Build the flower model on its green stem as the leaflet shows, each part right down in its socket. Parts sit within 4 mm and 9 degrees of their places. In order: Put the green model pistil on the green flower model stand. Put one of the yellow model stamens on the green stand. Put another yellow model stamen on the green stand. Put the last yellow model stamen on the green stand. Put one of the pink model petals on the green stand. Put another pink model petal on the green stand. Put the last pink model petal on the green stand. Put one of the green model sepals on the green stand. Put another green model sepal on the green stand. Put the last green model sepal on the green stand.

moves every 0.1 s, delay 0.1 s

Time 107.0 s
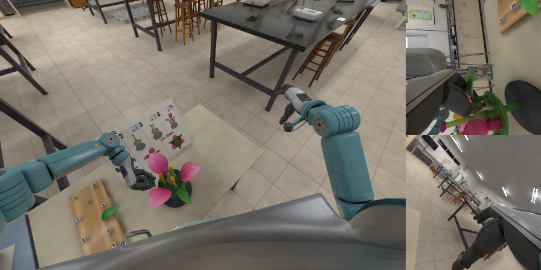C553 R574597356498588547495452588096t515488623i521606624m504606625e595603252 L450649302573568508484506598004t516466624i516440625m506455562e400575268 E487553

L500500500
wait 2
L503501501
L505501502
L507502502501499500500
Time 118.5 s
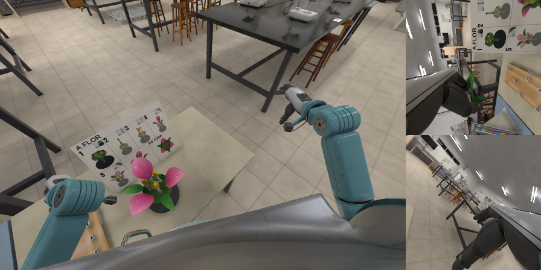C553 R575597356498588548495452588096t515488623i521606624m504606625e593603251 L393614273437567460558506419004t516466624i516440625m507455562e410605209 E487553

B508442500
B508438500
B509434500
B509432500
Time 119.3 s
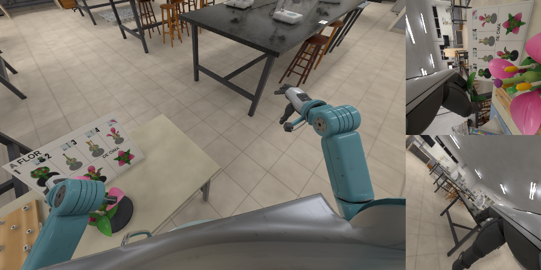C553 R574597356498588547495453588096t515488623i521606624m504606625e595603252 L393614273437566459558506419004t516466624i516440625m507455562e412605209 E487553

B509434500
B508437500
B508441500
B508446499
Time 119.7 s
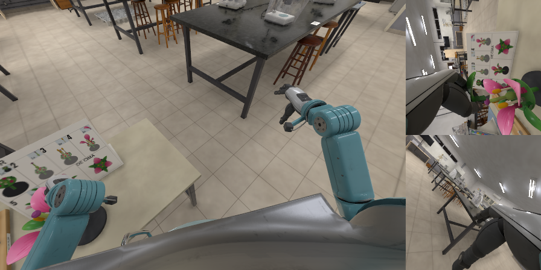C553 R574597356498588547495453588096t515488623i521606624m504606625e595603252 L393614273437566459558506419004t516466624i516440625m507455562e412605209 E487553

B507451499
B506458500
B505465501
B504472500
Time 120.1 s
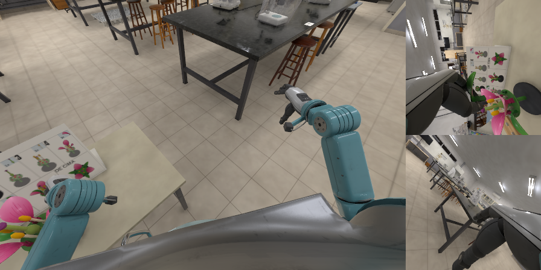C553 R574597356498588547495453588096t515488623i521606624m504606625e594603252 L393614273437566459558506419004t516466624i516440625m507455562e412605209 E487553

Lt503487496 B502479500
B501487500
B501495500
hold
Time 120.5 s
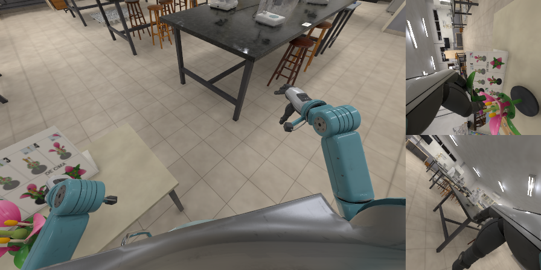C553 R574597356498588547495453588096t515488623i521606624m504606625e594603252 L393614273437566459558506419004t517466624i516440625m507455562e412605209 E487553

hold
hold
hold
E502500
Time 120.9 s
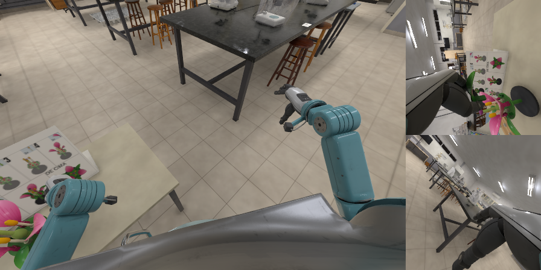C553 R574597356498588547495452588096t515488623i521606624m504606625e595603252 L393614273437566459558506419004t517466624i516440625m507455562e412605210 E487553

E514498
E537494
E567489
E598485
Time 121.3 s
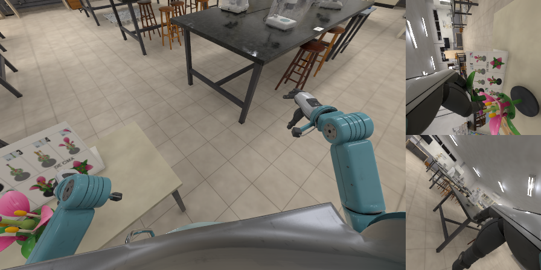C552 R590597345504588547506452588096t515488623i521606624m504606625e597603239 L400615286433566468547506412004t517466624i516440625m507455562e410605221 E494552

E625481
E645478
E656476
E659475
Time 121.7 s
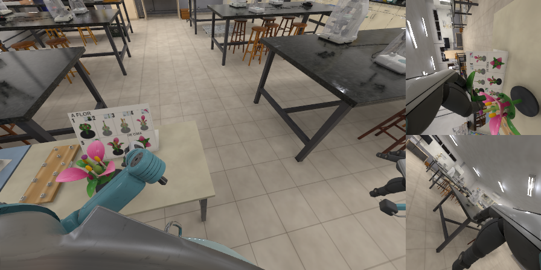C548 R634599288526588540547452574096t515488623i521606624m504606625e589604192 L438616327425566504500506400004t517466624i516440625m507455562e417607264 E523548

E653476
E639478
E616482
E587486
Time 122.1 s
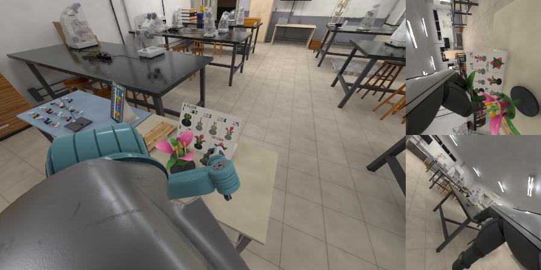C542 R642601195545588516583452530096t515488623i521606624m504606625e548607145 L510618344443566548439506421004t517466624i516440625m507455562e455609307 E560542

E554492
Lt500487496
hold
hold
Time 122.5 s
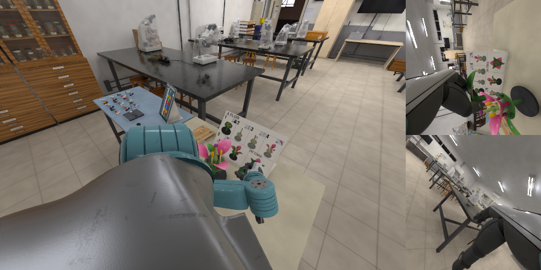C540 R630602161547588504587452510096t515488623i521606624m504606625e527607135 L537619338456566561422506438004t516466624i516440625m507455562e475610315 E574540

hold
hold
hold
L504504508500497500500
L509509517500493500500
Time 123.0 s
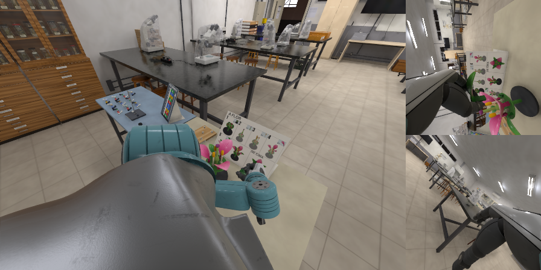C540 R629602161547588504587452509096t515488623i521606624m504606625e526607135 L539620339456566560423506437004t516466624i516440625m507455562e476610316 E574540

L515518531500488499500
L519527543499483499500
L519532553499479499500
L517535557499478499500
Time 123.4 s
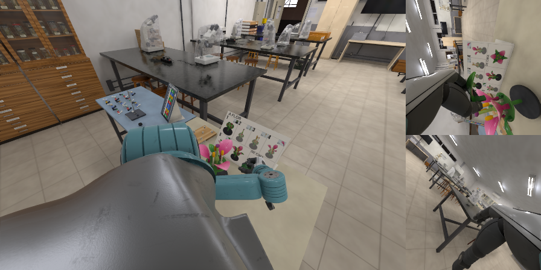C540 R629602161547588504588452509096t515488623i521606624m504606625e526607135 L545630355443567548440505420004t516466624i516440625m507455562e486611316 E574540

L510535558500479498500
L502534557500481498500
L491531548500485498500
L483528536500489498500
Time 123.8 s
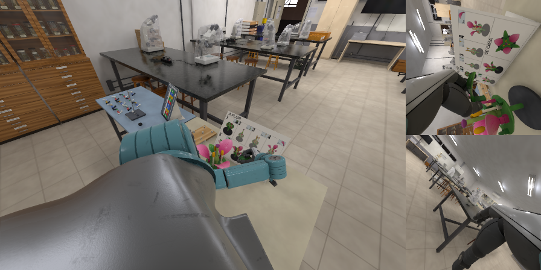C540 R629602161547588504588452509096t515488623i521606624m504606625e526607135 L546644377433568530464505407004t516466624i516440625m507455562e499608319 E574540

L479525523500494499500
L480521512
L484515506t502487496
L489510503
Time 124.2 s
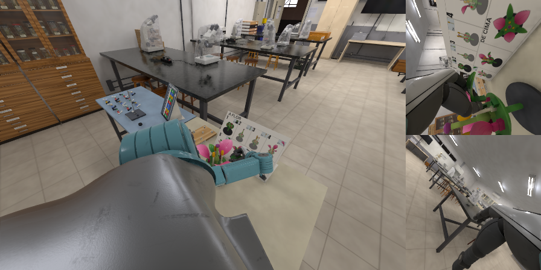C540 R629602161547588504587452509096t515488623i521606624m504606625e526607135 L538653383432568526469506405004t516466624i516440625m507455562e496608320 E574540

hold
hold
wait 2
L498501500500499500500
L495502501
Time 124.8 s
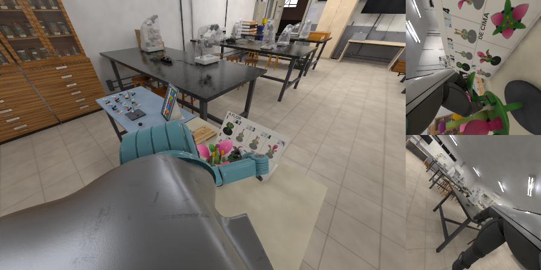C540 R629602161547588504588452509096t515488623i521606624m504606625e526607135 L536654384432569526469506405004t516466624i516440625m507455562e495608320 E574540

L493503501500498500500
L492503501
L494504501500498500500
L496506501
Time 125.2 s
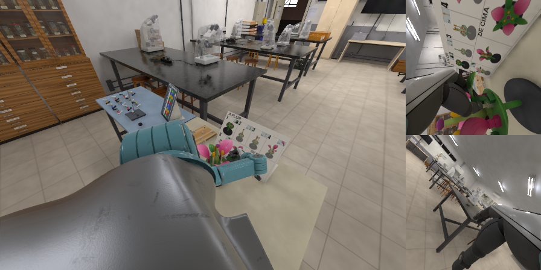C540 R629602161547588504588452509096t515488623i521606624m504606625e526607135 L534655384431569525472506404004t516466624i516440625m507455562e494608320 E574540

L498508500
L499510500
L500511500
L500509500
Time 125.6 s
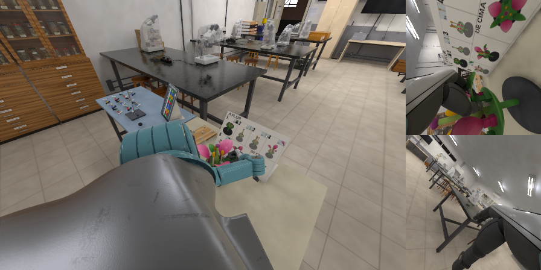C540 R629602161547588504588452509096t515488623i521606624m504606625e526607135 L533659384431569524473506404004t516466624i516440625m507455562e495609319 E574540

L500505500
hold
hold
Lt502490497i501508498
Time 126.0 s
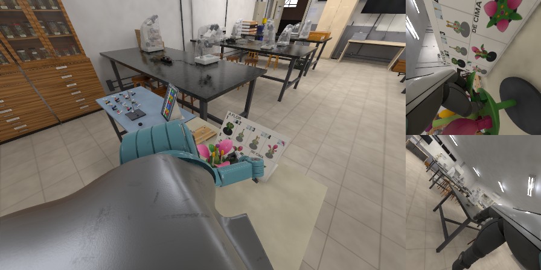C540 R629602161547588504588452509096t515488623i521606624m504606625e526607135 L533660384431569524472506404004t516466624i516440625m507455562e495609319 E574540

Lt500497499i500503499
Lt500501500i500499500
Lt500501500i500499500
Lt500502500i500498500
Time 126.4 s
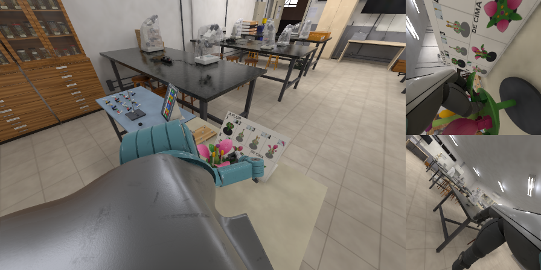C540 R629602161547588504588452509096t515488623i521606624m504606625e526607135 L533660384431569524472506404006t516467624i516438625m507455562e495609319 E574540

Lt500502500i500498500
Lt500507500i500494500m500500502
Lt500509500i500492500m500501506
Lm500502507
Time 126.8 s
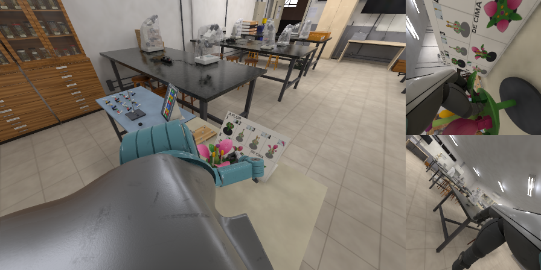C540 R629602161547588504588452509096t515488623i521606624m504606625e526607135 L533660384431569524472506404012t516472624i516434625m507455564e495609319 E574540

Lt500505500m500501507
Li499498500m500500506
hold
hold
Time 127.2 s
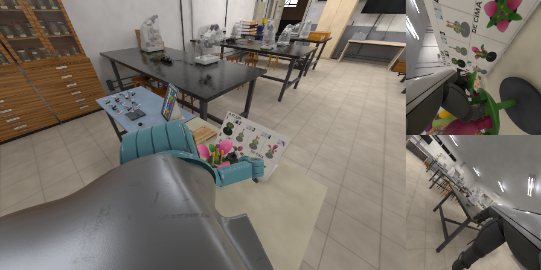C540 R629602161547588504588452509096t515488623i521606624m504606625e526607135 L533660384431569524472506404020t515478624i515429625m507457572e495609319 E574540

L500497500
L501491500
L505483499e498498505
L510476498m500500501e501497506
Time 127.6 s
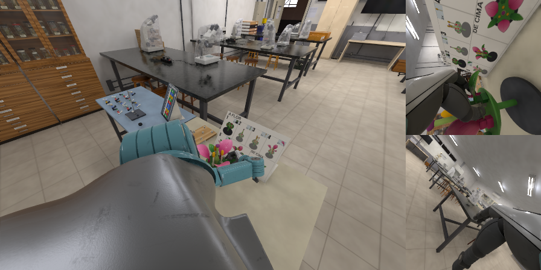C540 R629602161547588504588452509096t515488623i521606624m504606625e526607135 L533658384431569524472506404021t515478624i515428625m507456573e494608320 E574540

L517472496
L521472494e516498498
L519478495e517500493
L513485496e513500493
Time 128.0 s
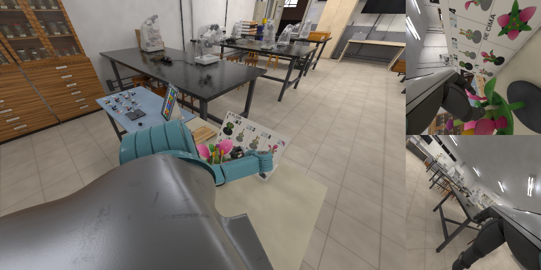C540 R629601161547588504587452509096t515488623i521606624m504606625e526607135 L539648383431569524472506404021t515478624i515428625m507457574e498607321 E574540

L506493498
hold
hold
L500500500
